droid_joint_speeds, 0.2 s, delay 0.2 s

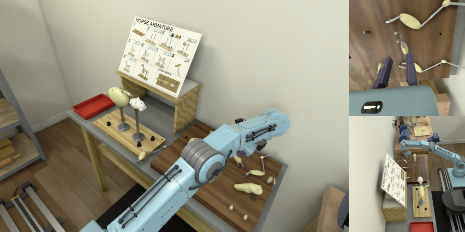R joints 11 56 -12 40 -9 110 34, 719 -118 102, -1 32 -95, 100 1 -1, 32. Torso joints 462. Base. Camera 65 -223 714, 64 46 -61, 62 -78 6

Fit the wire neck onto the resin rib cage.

[-0.01, 0.01, 0.00, 0.07, 0.05, -0.10, 0.02, 0.55, 0.000, 0.000, 0.000, 0.00]
